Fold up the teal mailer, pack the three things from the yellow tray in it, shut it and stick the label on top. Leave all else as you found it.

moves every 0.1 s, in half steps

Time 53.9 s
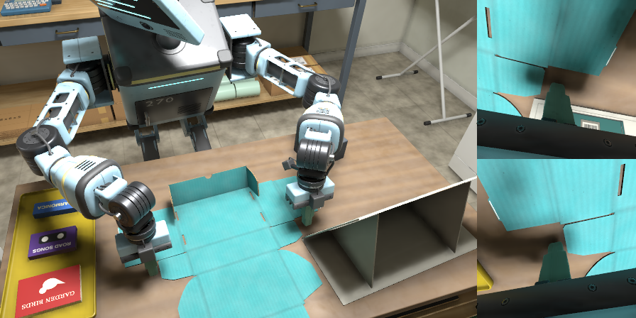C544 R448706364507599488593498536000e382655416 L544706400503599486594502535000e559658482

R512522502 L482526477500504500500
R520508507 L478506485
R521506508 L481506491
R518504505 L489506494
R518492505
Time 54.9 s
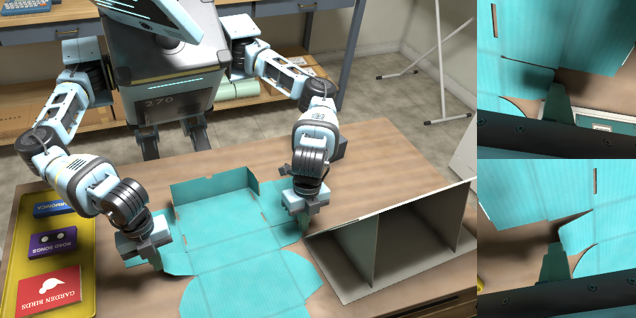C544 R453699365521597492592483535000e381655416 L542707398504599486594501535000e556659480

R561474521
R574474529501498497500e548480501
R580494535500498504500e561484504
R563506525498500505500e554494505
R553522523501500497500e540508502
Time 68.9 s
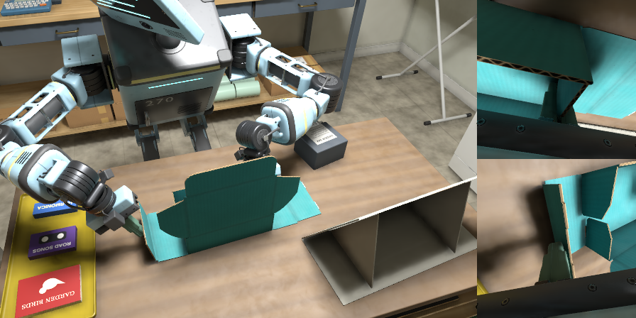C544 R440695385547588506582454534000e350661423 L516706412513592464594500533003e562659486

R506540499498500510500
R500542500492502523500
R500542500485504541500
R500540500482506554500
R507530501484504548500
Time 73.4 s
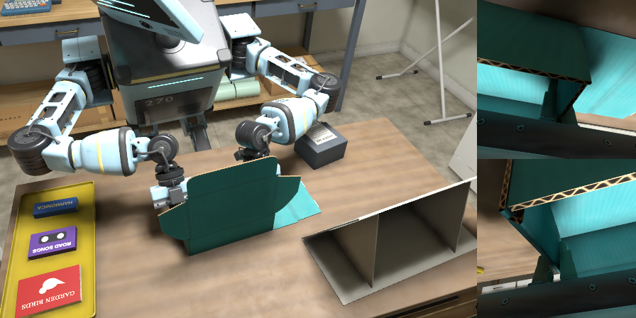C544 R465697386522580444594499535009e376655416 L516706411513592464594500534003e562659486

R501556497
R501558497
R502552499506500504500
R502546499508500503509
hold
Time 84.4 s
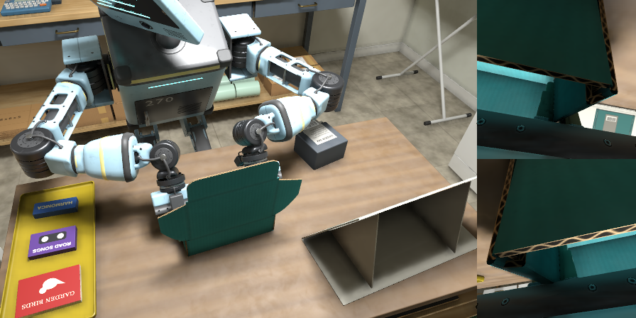C544 R464703386520582446594500534010e377658416 L518701406522579443594499534009e563659487

L506544504508498494504
L506548504508498494500
L506550504510498493500
L506550504511498491511
L508552503510498489500e489506490
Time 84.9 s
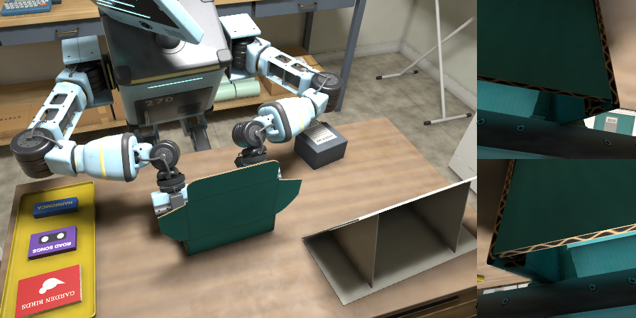C544 R464703386520582446594500534010e377658416 L518703406523581446594496534020e563659486

R502518499497498499510
R504516498 L506540499
R504512498497498499518
R502506499 L506538498497498493500
R502502499 L506536498496498495510
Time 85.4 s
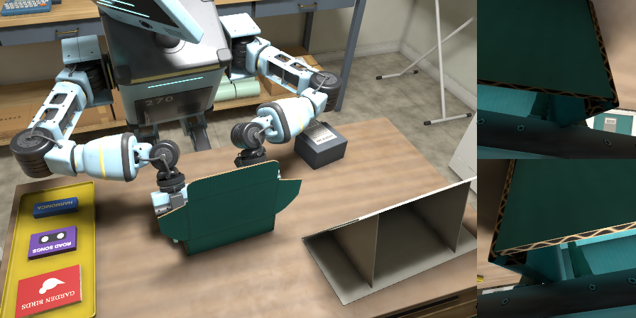C544 R464703387520582446594500535035e377657416 L518704407525582449594493534020e562658485

R502498499 L502520495491498504500
R501496497 L498506494490498511500
R501496497 L499504494490498507500
hold
hold
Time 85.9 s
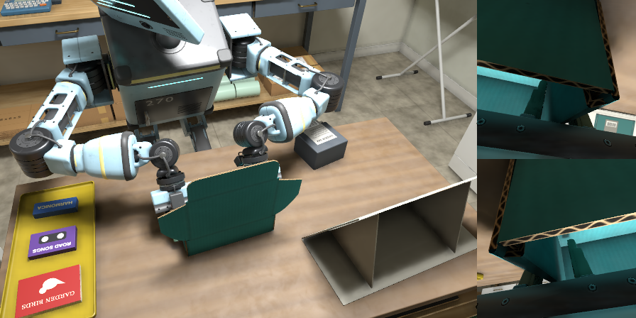C544 R464702387520581445594500535035e376657416 L518703406520582446594500535030e563659487

hold
R502502499 L504510498497500499500
hold
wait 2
L501498497499500498494
L502486495499500498477
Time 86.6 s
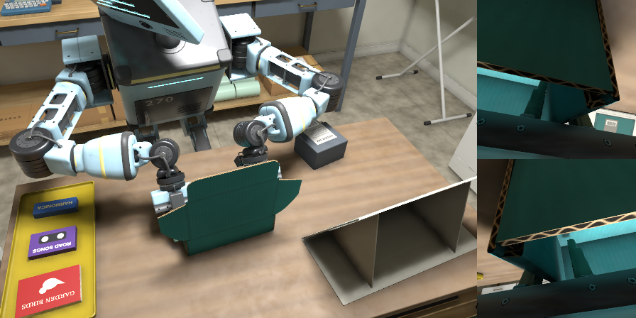C544 R464702386520581445594500535035e376657416 L518702406520581445594500535030e563659487

L502486495
L499492498
hold
hold
L500502500499500503497
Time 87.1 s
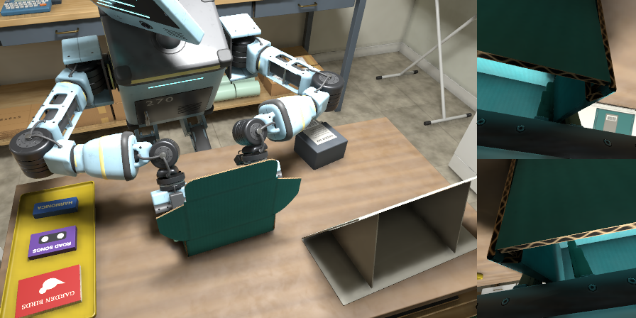C544 R465702386520581445594500535035e376657416 L518700405521581445594499535009e563658487

L500506500
L500512500
L500516500
L501514502
L501514502
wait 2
L500518500
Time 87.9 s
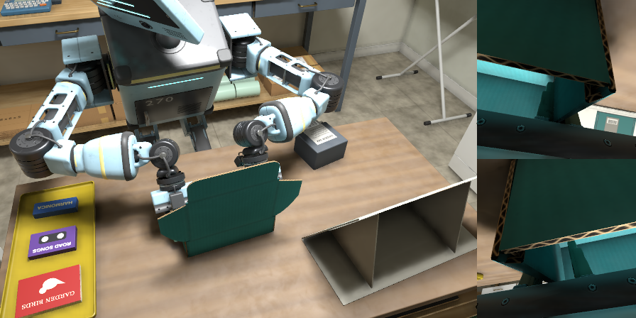C544 R464702386520581445594500535035e376657416 L518702405520581445594500535009e563659487

L502524499
L502532499
L502538499e501512502
L502546499e501514502
L502550499
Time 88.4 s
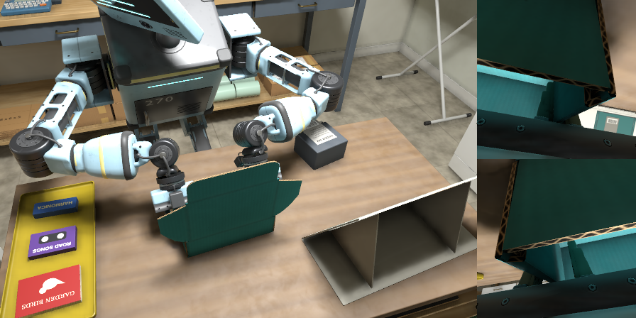C544 R464702387521581445594500535035e376657416 L518702405521580444594500535009e563659487

L502554499503500501508
L502556499
L502554499503500501508
L501546497497500499508
hold
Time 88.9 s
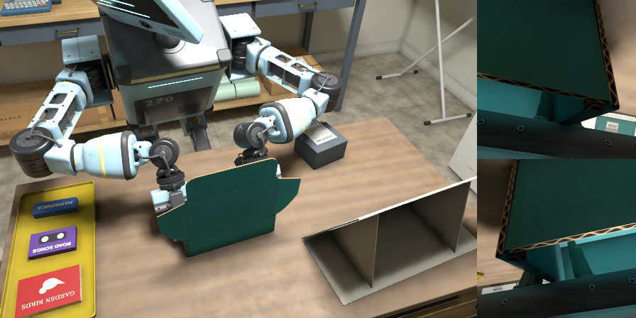C544 R464702387521581445594500535035e376657416 L518703406520582446594500535010e563659487

L503540497
L503526497
L503510497
L503506497
hold
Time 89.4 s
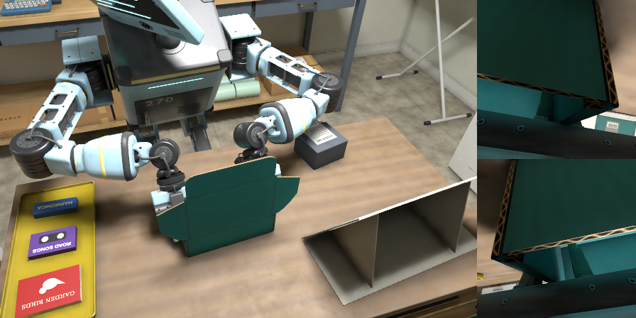C544 R464702386520581445594500535035e376657416 L518703406520582446594500535010e563659487

L501508497
L501508497
R499504498 L501508497497500499510
R499514498 L501506497
R500524500 L501506497497500499516
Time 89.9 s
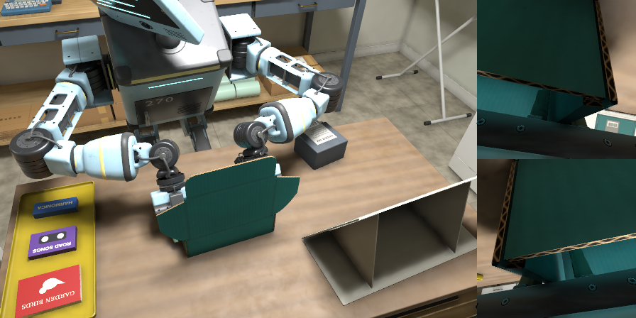C544 R464702386521581445594500535035e376657416 L518703405520581446594500535027e563659487

R500530500e498510501 L501506497
R500538500e498512501 L501504497
R499542498e498516501
R499546498 L501504497
R498548496 L501498493
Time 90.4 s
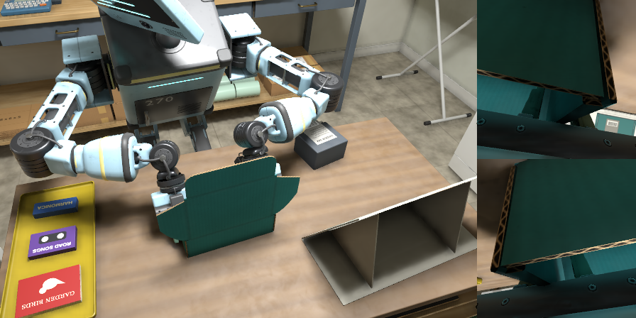C544 R465703387521582447594499535035e376657416 L518703405520581445594500535034e563659487

R498548496 L501486491
L501452491
L499420494e498454496
R499546494 L500404496e496444495
R499542494 L501408497e493452494
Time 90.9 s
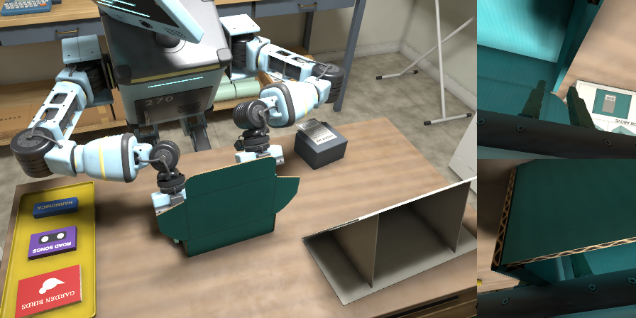C544 R465704387520583448594499535035e377657416 L518684405520581445594501535034e562651486

R499524494 L501446497e497468499
R499506494 Le497486499
R499502494 L503500497
hold
hold
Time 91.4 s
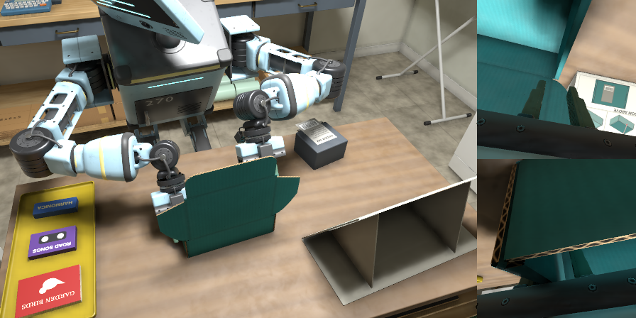C544 R464703387520582446594500535035e376657416 L518679404520581445594500535034e562647486

R501508497
R501502497 L503498501502506499500
R502466495 L516480513507534497500
R503422492 L532458523511564495503
R504402494e506452499 L539444525514576496500
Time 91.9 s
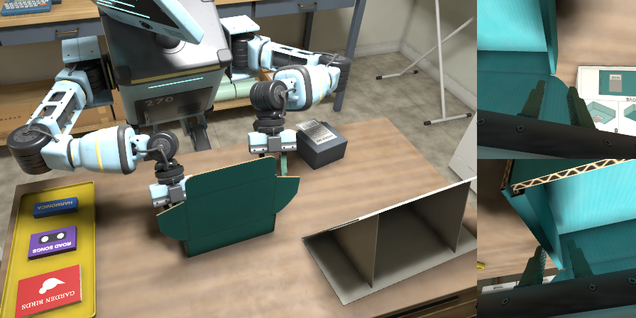C544 R465692385520581445594500535035e377653416 L523673408504584446600497503037e567646492

R502406495500498500540e503448501 L536442517514576496503
R463432490503480507540 L530442509513576494500
R417456484508458518540 L529440503513576494500
R394482487512448523540 L525448493513572494500
R397498494511446521538 L524458479511566495500
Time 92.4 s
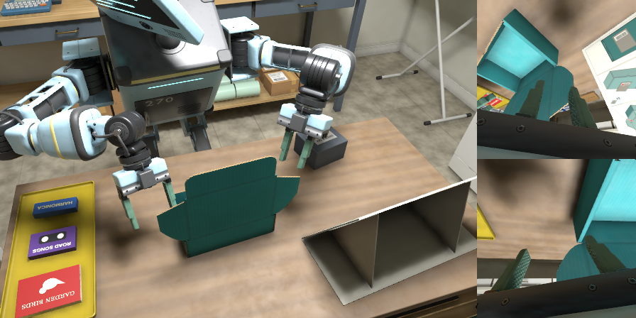C544 R447678383525587458578508562093e362645419 L531657408475590465578497438038e568641494

R407508497509450520500e422498525 L523466473511562495503
R428510490507462517500 L517480473509550496500
R449510483506472513500 L509492475506536498500
R461514480505476511500 L509498475505528496500
R463512481505478511500 L507498475505526496500
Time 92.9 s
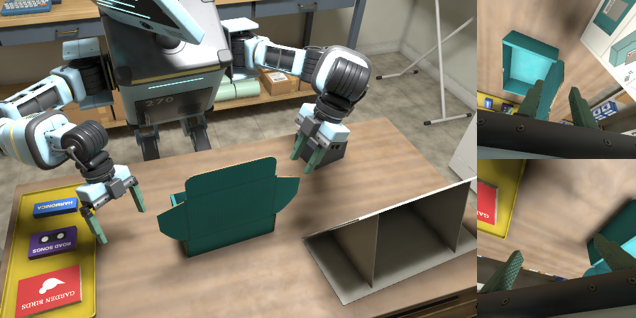C544 R431681379525593471552513584110e348646424 L534653401466593483547501412041e555635481

R461512480505478511500 L504498474506528498500
R453514472506472513500 L504498479504524498500
R433518450508458518500
R417522433510448524500 L504500498499502498500
R410524428511442526500e518498492
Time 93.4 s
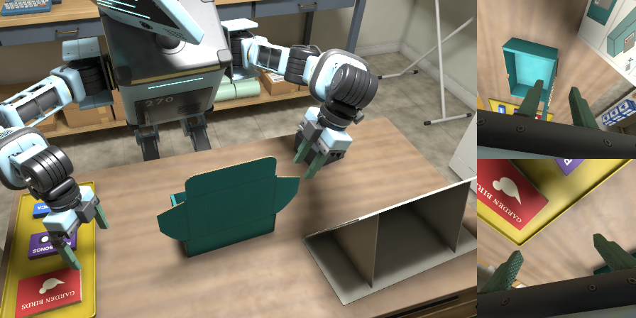C544 R413686367517598487515511598110e347648424 L535652398465593490535503406041e542630474

R407524427511438526500e533492486
R410522428511442526500e547492482
R416520432510446524500e560494478
R438514448508460518500e556496483
R473506477502480510500
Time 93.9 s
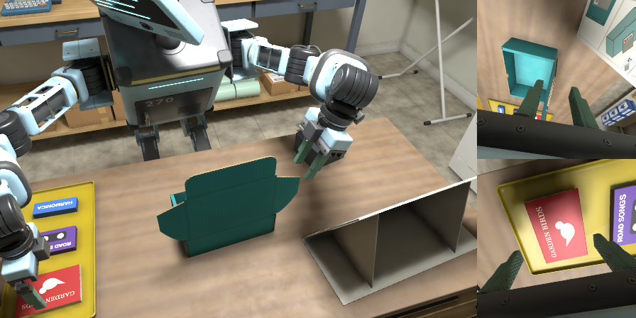C544 R392691350501600501469499595110e359646419 L535653398465593490535503406041e542630474

hold
hold
hold
R498546505
R497586512
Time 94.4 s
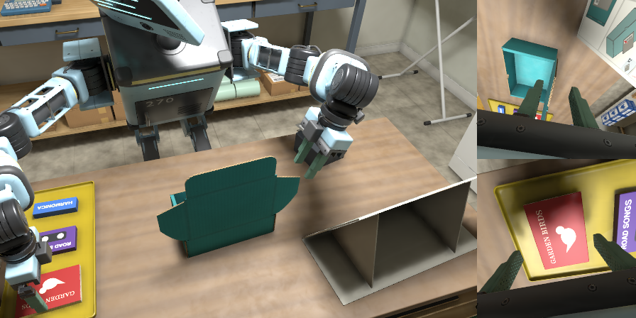C544 R392697351500600500468500595110e359648419 L535653398465593490535503406041e542631474

R497578508
R499542503500500500481
R501518502
hold
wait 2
R500500500499500498496
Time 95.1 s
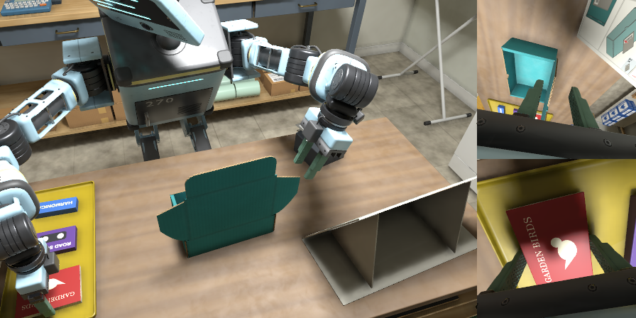C544 R391706352500600500468500595095e356653420 L535653398465593490535503406041e542631474

hold
hold
R500502500500500500500
hold
hold
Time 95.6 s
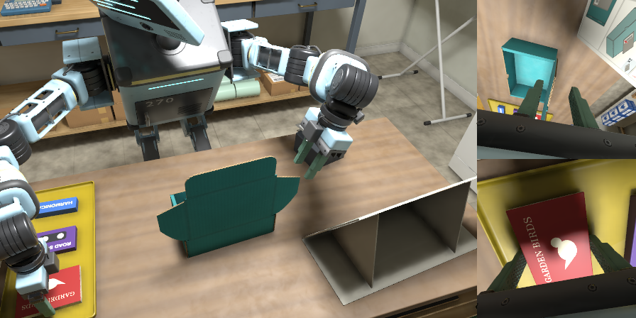C544 R391706352500600500467500595095e356653420 L535653398465593490535503406041e542631474

R514452507
R531410521e501456502
R557416545e497458503
R577450567e493480505
R585468577e499488503
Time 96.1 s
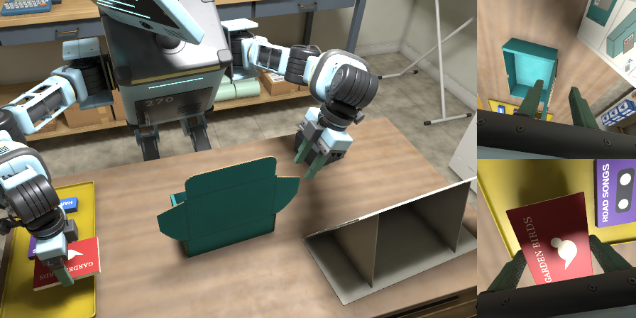C544 R406690363500600499467500595095e355646421 L535653398465593490535503406041e542631474

R590468577502498499500e514488496
R591468580e520486496
R590472579e530484494
R596472572
R601482568500498500500
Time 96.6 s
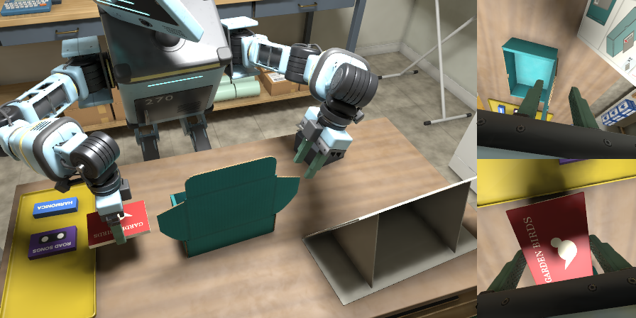C544 R431682384500600500467500594095e362642419 L535653398465593490535503406041e543630474

R609492555
R615494544e591486489
R615498540
R614498538
R614500538
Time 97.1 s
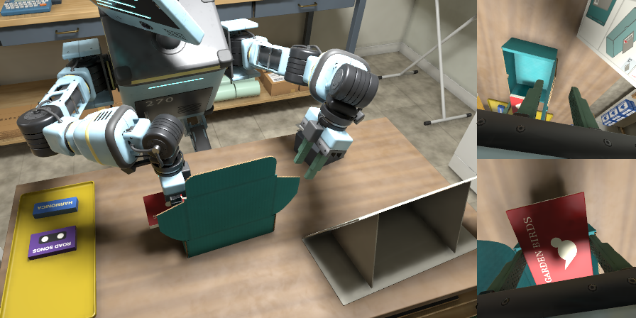C544 R463681396500600500466500594095e387640417 L535652398465593490535502406041e542630474

R615506540500498500500e603496517
R615510540e604498525
R607514537e600498531
R566510522499500498500
hold
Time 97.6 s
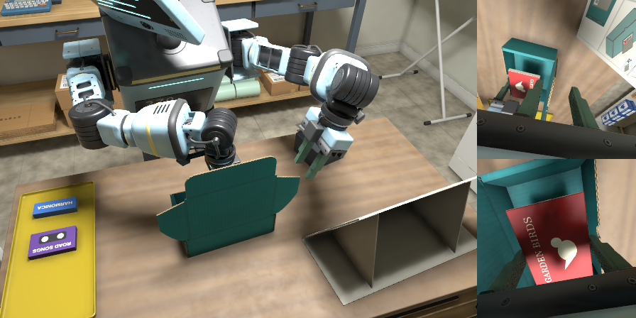C544 R488683404500600500465500594095e414640423 L535653398465593490535503406041e542630474

hold
hold
hold
hold
R500498500
hold
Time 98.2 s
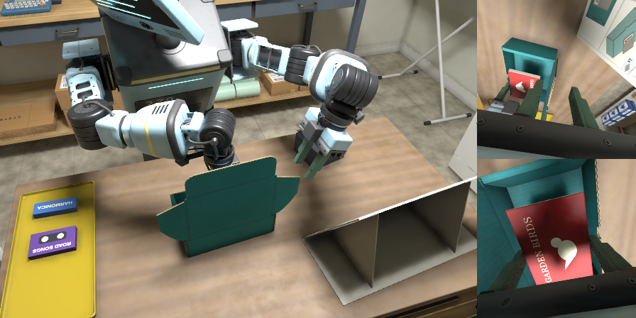C544 R487683404500600500465500594095e413640423 L535653398465593490535503406041e542630474

hold
hold
R501536502
R503572501
R502588499
R500582500
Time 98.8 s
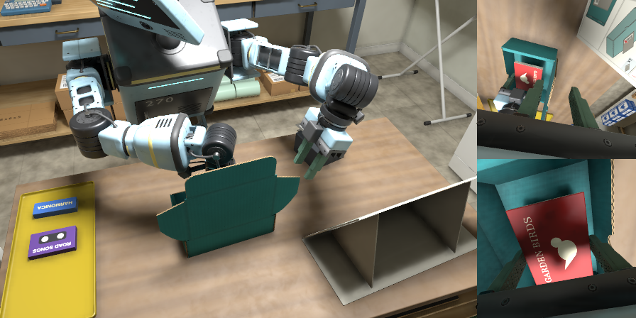C544 R487696404500600500465500594095e413647422 L535653398465593490535503406041e542630474

R498562501
R500540500500500500512
R500520500
hold
hold
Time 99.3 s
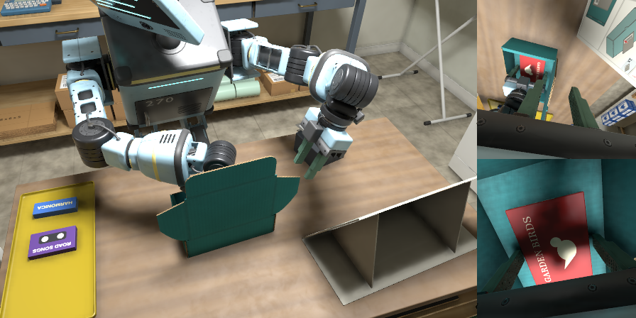C544 R487706404500600500465500594107e412653421 L535653398465593490535503406041e542630474

hold
hold
R500444500500500500480e501462502
R497390497500502500500e500434504
R475380491
R445406483500502500500
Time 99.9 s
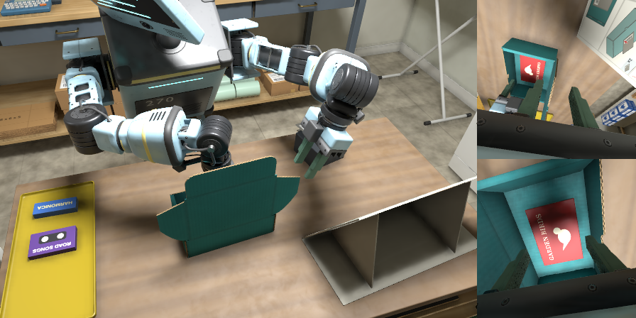C544 R483685403500600500466500594087e411642421 L535653398465593490535502406041e542630474

R410446469
R388482461e398492476
R377498457501502502500e390500482
R378500459e389506491
R377504462500502500500e388512498
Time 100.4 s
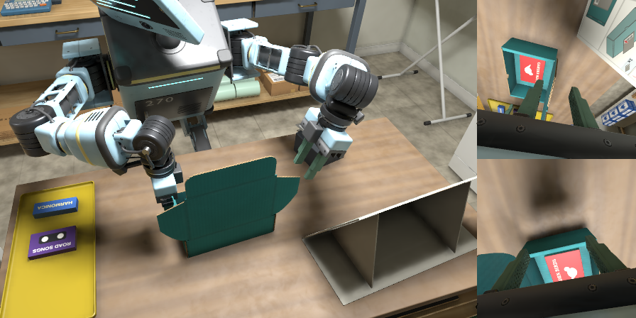C544 R455681394500600499467500595087e383640417 L535653398465593490535503406041e542631474

R376506464502502499500e389512506
R373512474503502501500e391514514
R372516481501502502500e394516522
R372516486e397516529
R373518487500502500500e398516537
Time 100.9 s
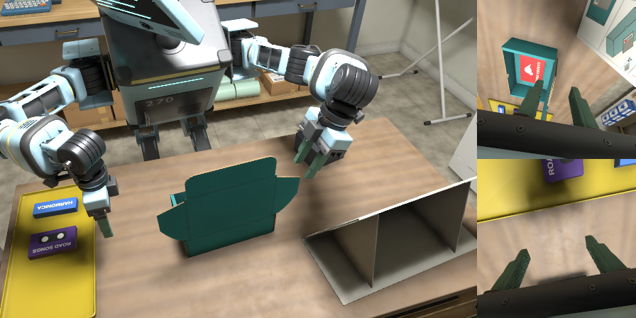C544 R416684387500600500469500595087e353644422 L535652398465593490535502406041e542630474

R373520487500504500500e405514543
R373520487e415516545
R373520487501502502500e423512548
R382518488
R427510492
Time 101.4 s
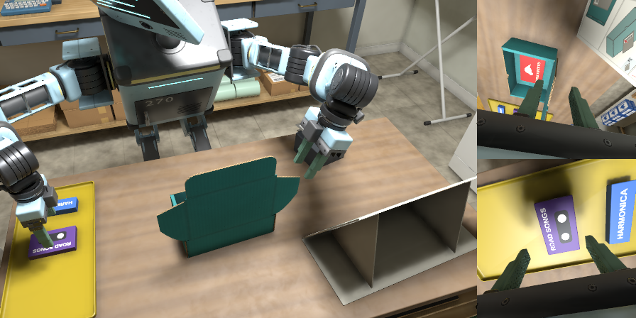C544 R383690384500600500471500596087e329648435 L535652398465593490535502406041e542630474

R477504497
hold
hold
R502546504500502500500
R501588506
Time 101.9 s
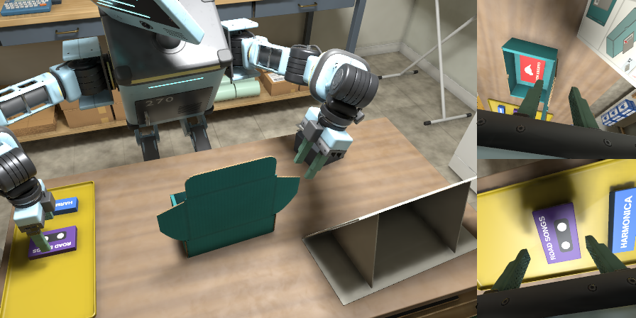C544 R382697384500600500472500596087e328650437 L535653398465593490535502406041e542630474

R500578504
R500542500500500500478
R500518500
hold
hold
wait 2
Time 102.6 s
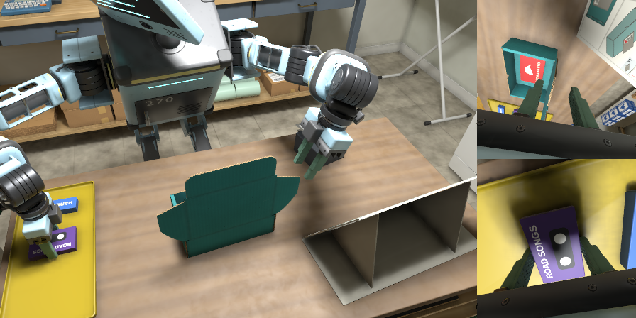C544 R382705384500600500472500596069e327654437 L535653398465593490535503406041e542630474

R520450502
R545404504e527466477
R585412505500496500500e554464459
R615446505500496500500e577476447
R630464503e594476444
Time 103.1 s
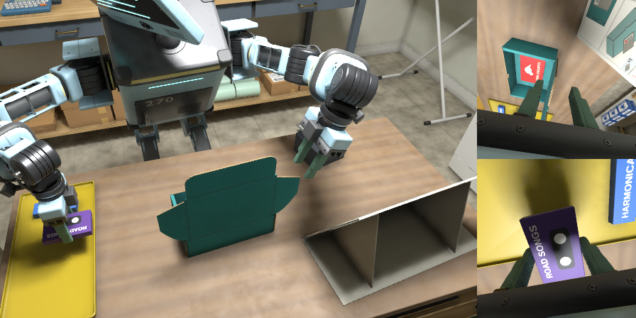C544 R399689385500600500470500595069e338647429 L535652398465593490535502406041e542630474

R631468505500498500500
R631468507
R631472511499498498500
R631482520499496498500e604480475
R629490532e602484484
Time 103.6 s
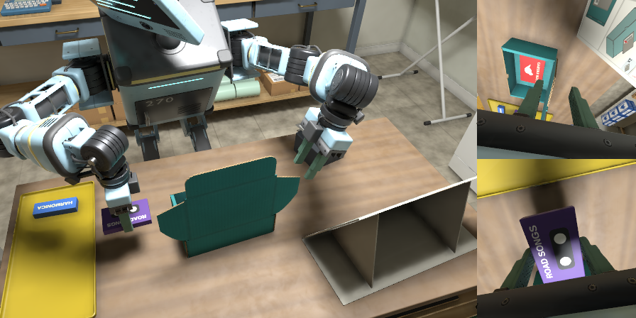C544 R436681388500600500468500595069e367642418 L535653398465593490535503406041e542631474

R628496539498498501500e607488491
R627498543e610488498
R628502545499498498500e613492506 L500502500
R625504542499496498500e615500514
R625510542e617500524
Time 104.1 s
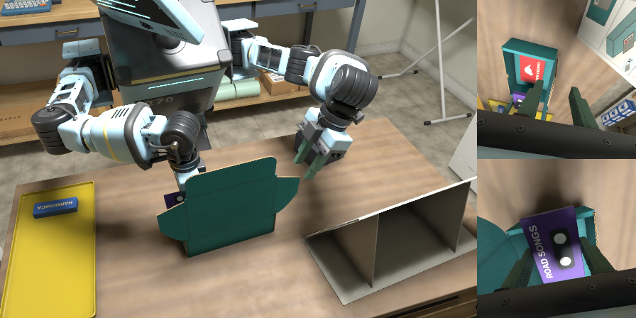C544 R471681399500600500466500594069e398639418 L535653398465593490535503406041e542630474

R615516540500498500500e607502532
R571512524
R523504508
hold
hold
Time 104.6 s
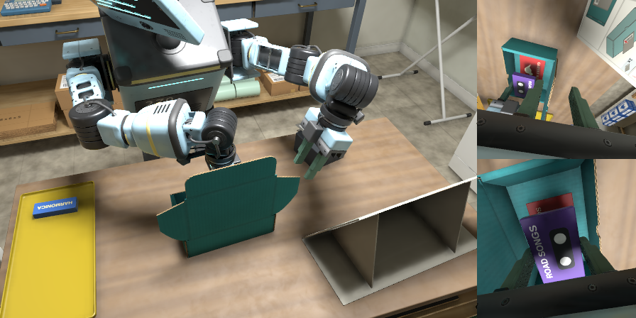C544 R487683404500600500465500594069e414640423 L535653398465593490535503406041e542630474

hold
hold
R500530500
R499560498
R499574498
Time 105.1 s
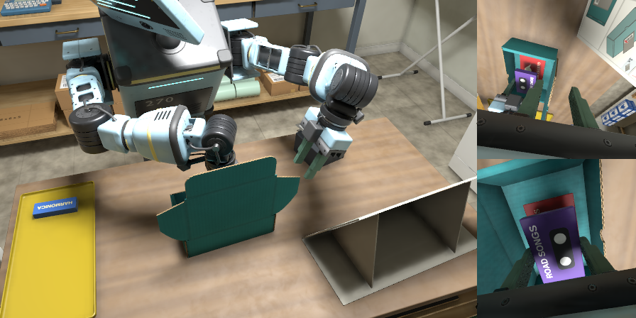C544 R487690404500600500465500594069e413644422 L535653398465593490535502406041e542630474

R500570500
R500556500
R500536500499500498513e497514497
R500518500
R500506500500500500500
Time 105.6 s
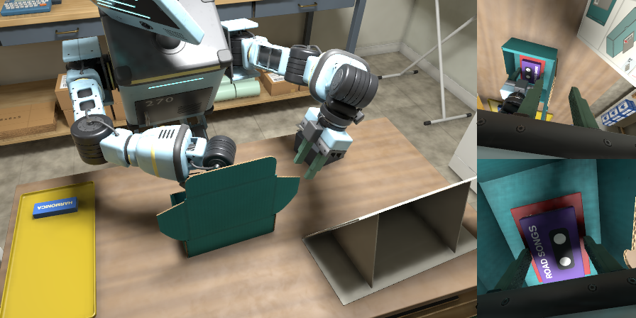C544 R487703404500600500465500594081e412650421 L535653398465593490535503406041e542630474

hold
hold
hold
R500446500500502500477
R495396498
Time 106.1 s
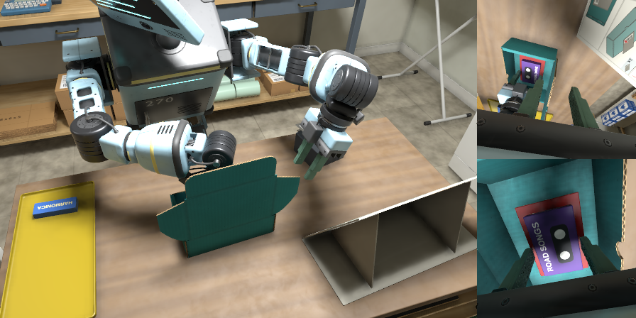C544 R487699404500600500466500594072e412648421 L535653398465593490535503406041e542631474

R467394490500502500500e472444497
R434422478500504500500e442458486
R405456467e414478478
R389486461500502500500e399494478
R382500459501504502500
